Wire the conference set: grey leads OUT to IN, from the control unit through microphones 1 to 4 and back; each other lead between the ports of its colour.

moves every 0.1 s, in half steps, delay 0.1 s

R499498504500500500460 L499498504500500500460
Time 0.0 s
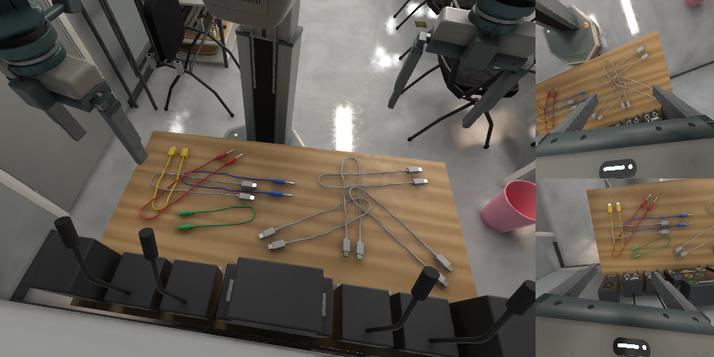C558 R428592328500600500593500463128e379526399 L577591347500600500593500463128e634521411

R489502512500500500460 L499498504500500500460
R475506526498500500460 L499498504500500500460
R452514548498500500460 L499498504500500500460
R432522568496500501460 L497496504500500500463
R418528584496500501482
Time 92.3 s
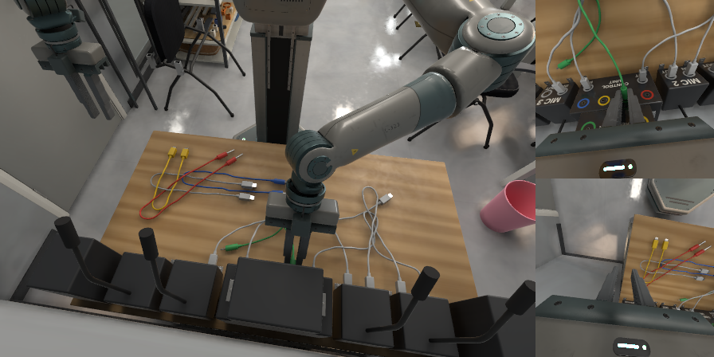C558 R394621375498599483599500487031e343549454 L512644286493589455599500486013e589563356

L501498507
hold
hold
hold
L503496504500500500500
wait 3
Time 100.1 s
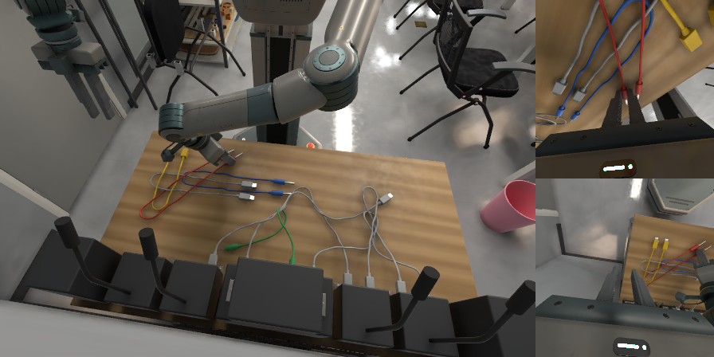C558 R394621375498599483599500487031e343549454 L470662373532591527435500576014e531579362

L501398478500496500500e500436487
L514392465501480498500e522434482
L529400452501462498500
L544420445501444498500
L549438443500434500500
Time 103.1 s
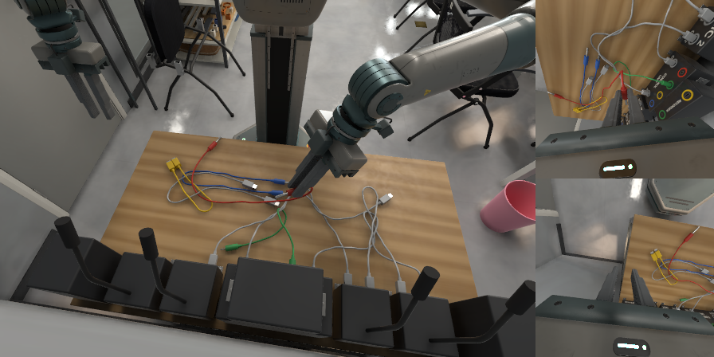C558 R394621375498599483599500487031e343550455 L516627322461589479547499412014e620550368

L542514458499426502500e495500497
L541522455497426501500
L539530454497426501500
L536538448497426501500
L532544442497428501500
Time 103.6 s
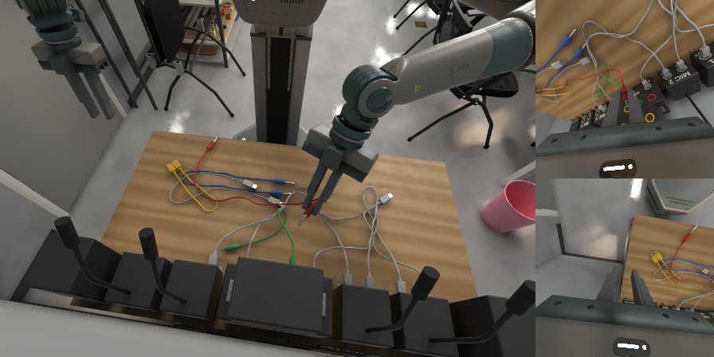C558 R394621375498599483599500487031e343550455 L524632312477589460586499449014e618553366

L524548431497432501500
L515550425497438501500
L505544429498458499500e439528474
L501536443
L499520464500494500500
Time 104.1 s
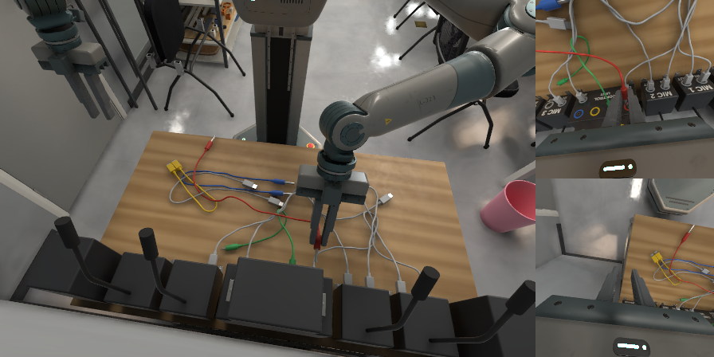C558 R393621375498599483599500487031e343550454 L526643296495589454599499486014e606560361

hold
hold
hold
hold
hold
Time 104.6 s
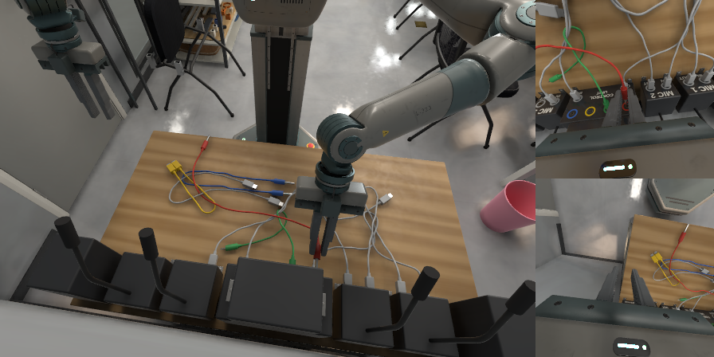C558 R394621375498599483599500487031e343550455 L526643295494589454599499486014e605561360

hold
L502500501
L503502499499500502500
L503502495
L502500490
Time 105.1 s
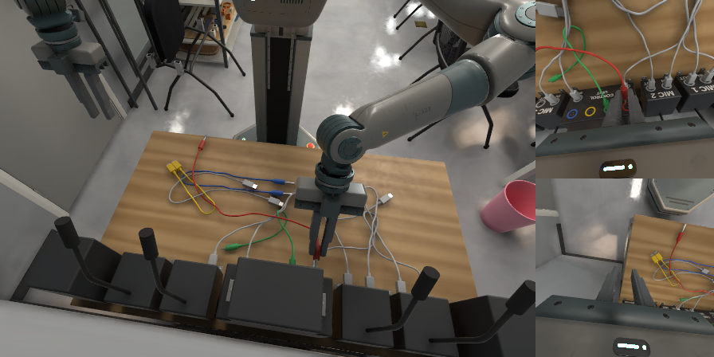C558 R394621375498599483599500487031e343550455 L526644294494589454599500486014e605561360

L502498487
L500498487
L500498487
L499498488
L499498488
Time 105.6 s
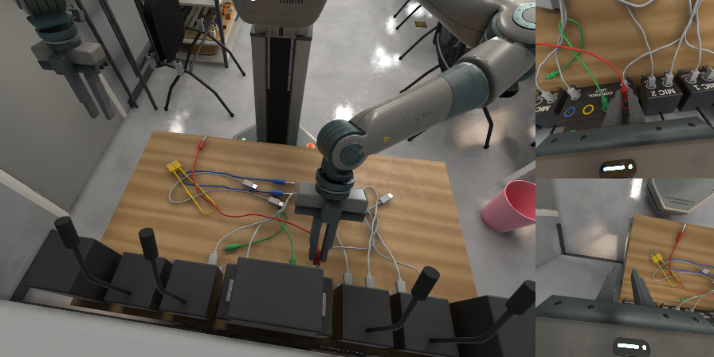C558 R394621375498599483599500487031e343550455 L526644291494589454599500486014e604561360

L500498487
L500498487
L499498488
L500498487
L499498484
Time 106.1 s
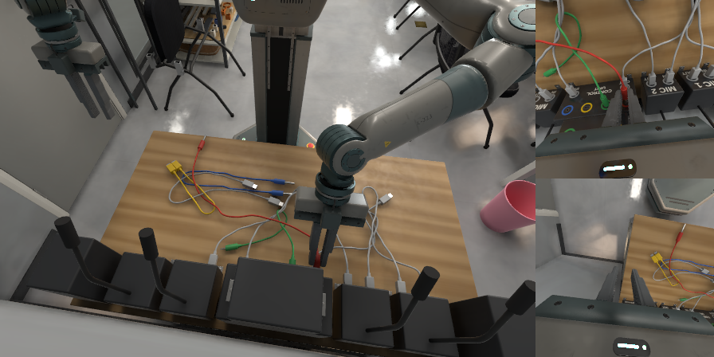C558 R394621376498599483599500487031e343550455 L526644289494589455599500486014e602562359

L500498482
L499498479
L499498479
L500496478
L499496473
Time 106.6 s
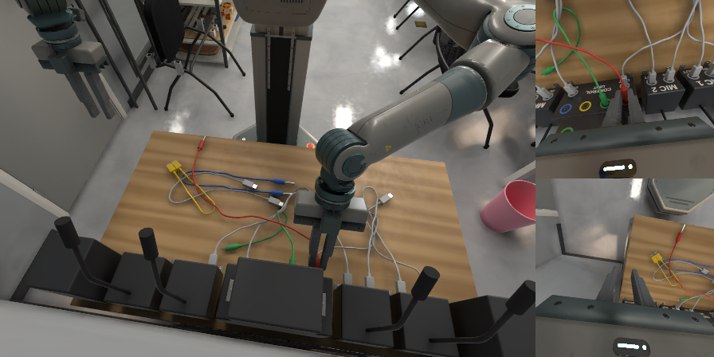C558 R394620376498598483599500487031e343550454 L525644287494590456599500486014e600562359

L498496471
L501502498500500500500
L503500508497500501500
hold
L501500507
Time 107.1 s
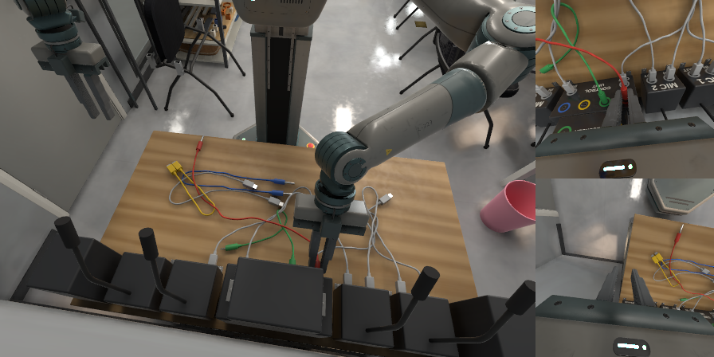C558 R393621375498599483599500487031e343550454 L525644286494589456599500486014e600562359

hold
hold
L500498509497500501500
L501498512
hold
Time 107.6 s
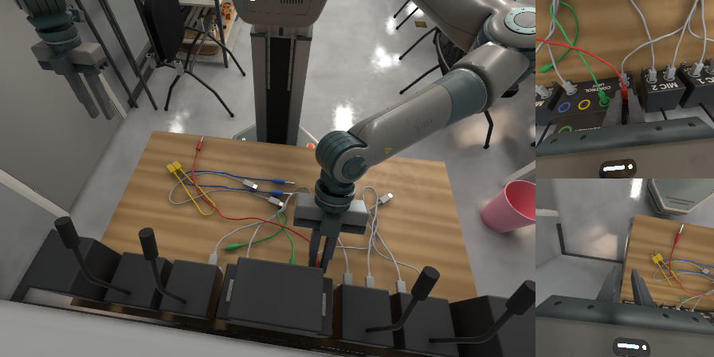C558 R394621375498599483599500487031e343550455 L525644286494588454599500486014e601562359

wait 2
L502498510
L502498505
L500498500
L500498496
L500498491
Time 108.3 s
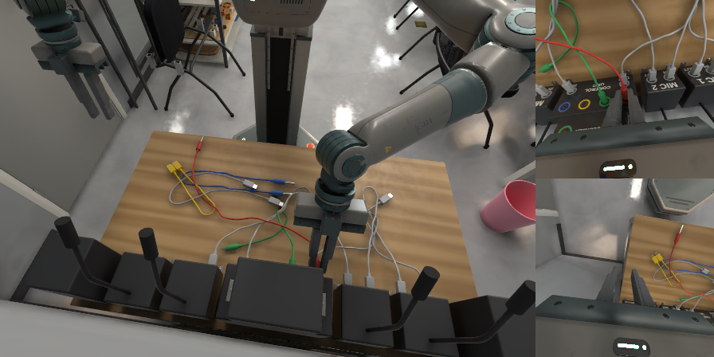C558 R394621376498599483599500487031e343550455 L525644286494589454599500486014e601563359

L500498487502502501500
L500500482
L500500478
L499500475
L498500472
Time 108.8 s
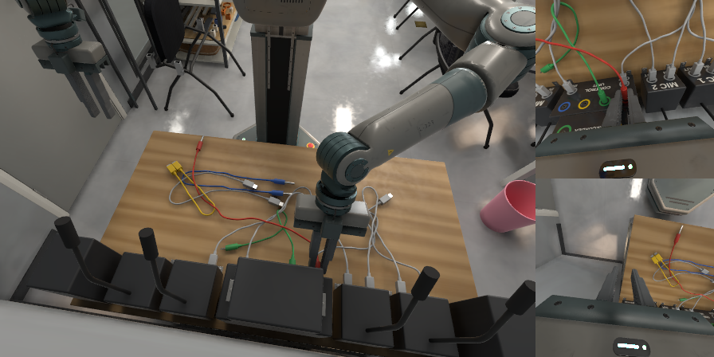C558 R394620376498598483599500487031e343550454 L525644285493590457599500486014e599563358

L498498472
L498498468
L497498463
L496498463
L497498470
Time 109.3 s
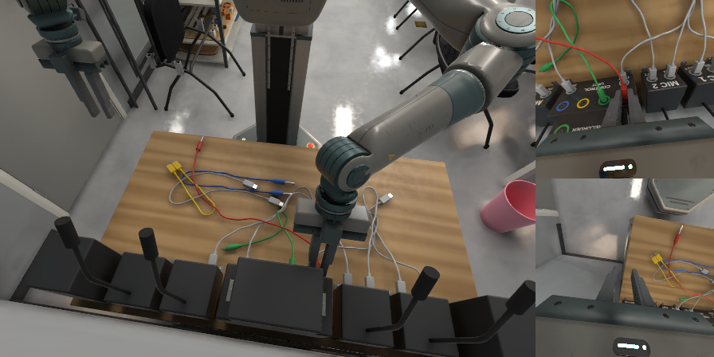C558 R394620376498598483599500487031e343550454 L525644284494591459599500486014e597563358

L501502498500500500500
hold
hold
hold
hold
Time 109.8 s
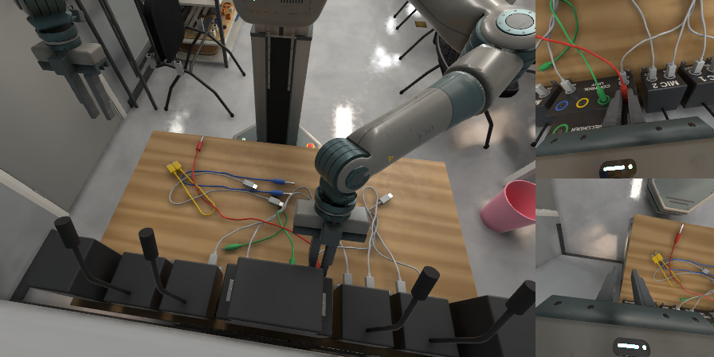C558 R394621375498599483599500487031e343550454 L525644284495591459599500486014e597563358

hold
Re500488496 L499502502
L501502507
hold
hold
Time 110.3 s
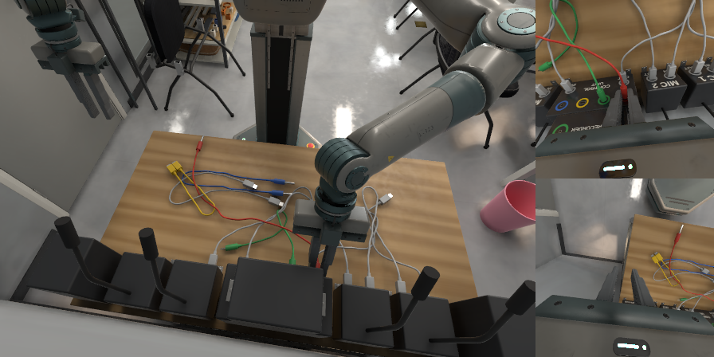C558 R394620375498599483599500487031e343548454 L525644284495591458599500486014e598562358

L501500507502502501500
hold
hold
L503498504500500500500
hold
hold
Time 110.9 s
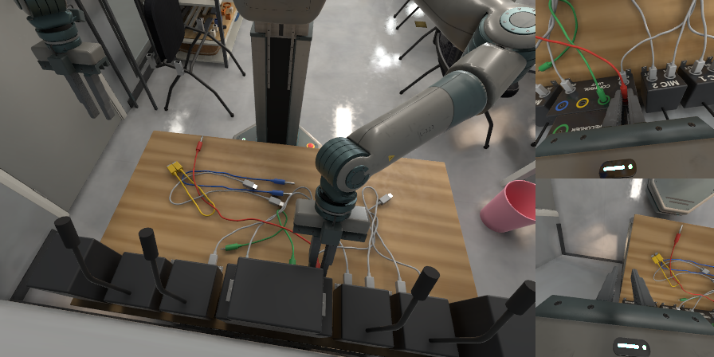C558 R394621375498599483599500487031e343549455 L525644284494591458599500486014e598562358

hold
L503498504
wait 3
L503498504500500500511
hold
hold
L504488511
L505474527502500501500
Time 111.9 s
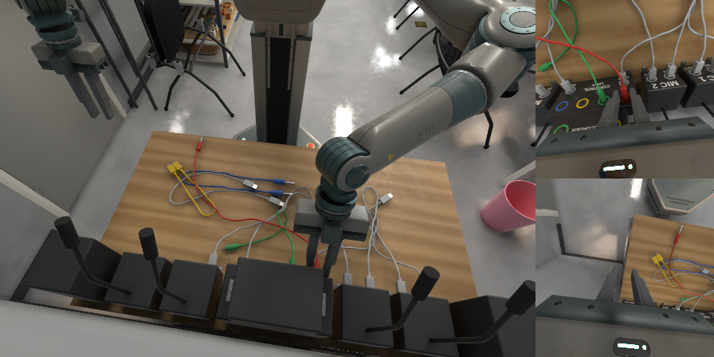C558 R394621375498599483599500487031e343549454 L525644284494591458599500486025e598562358

L505452551
L502432572
L480434585500508500500
L446452590500518500500e499472497
L417480587500534500500e477482493
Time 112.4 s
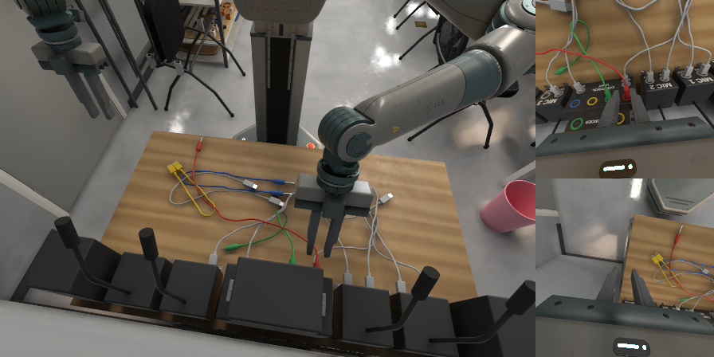C558 R394621376498599483599500487031e343548454 L524633296493591458599500484025e604555360

L395500581500550500500
L394512574497564501500
L397512568497570501500
L406512564496572503500
L409510561498574504500
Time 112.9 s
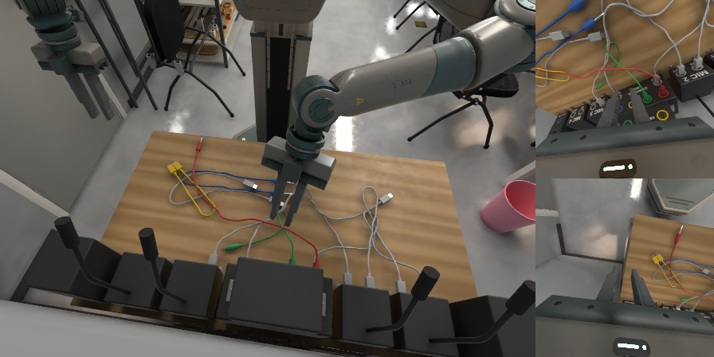C558 R394621375498599483599500487031e343548454 L500634314475590464581499442025e598556358

L415512559498574504500e469512492
Re500500496 L418510556498574504500e468508489
L421510555498572504500
L422510554498574504500
L422508552498574504500
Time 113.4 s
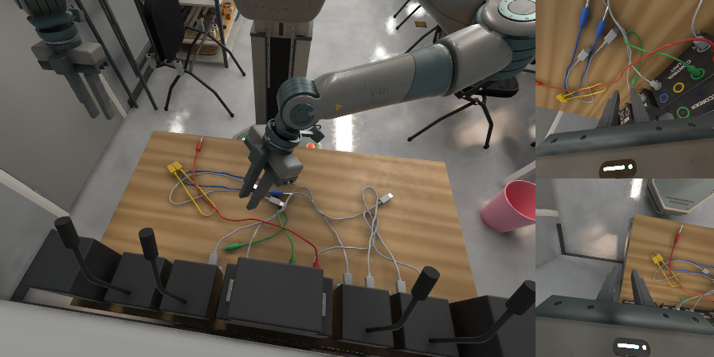C558 R394621375498599483599500487031e343548454 L482637325458589482539500408025e591558356

L424508553498574504500
L424510553500572504500
L424510553500572504500
L422510554500574504500
L421510555498574504500
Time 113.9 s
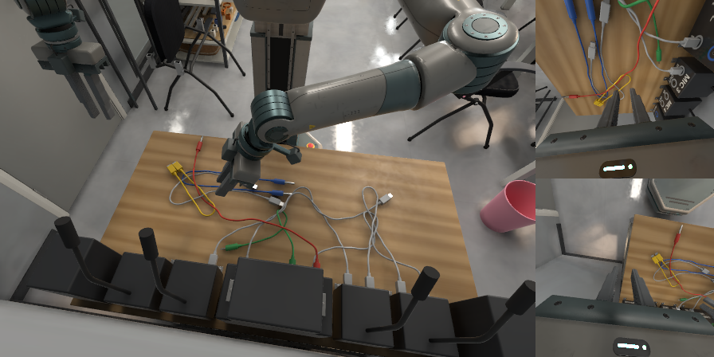C558 R394621375498599483599500487031e343548454 L465639336453588507486500401025e577565354

L417510558499574502500e389534501
L414510561501574503500e371532506
L407512565501572503500e361530514
L402512567501572503500e348530526
L399514569500566504500e340528535
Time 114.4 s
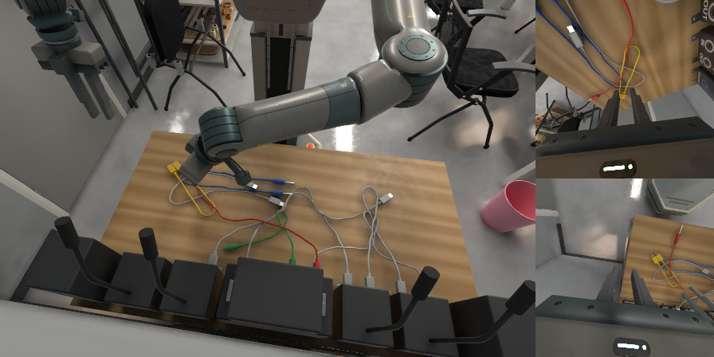C558 R393621375498599483599500487031e343548454 L447642348461587530440500420025e551572356

L400522570501560503500e334526547
L415532564499542502500
L438542551499524502500
L467540533
hold
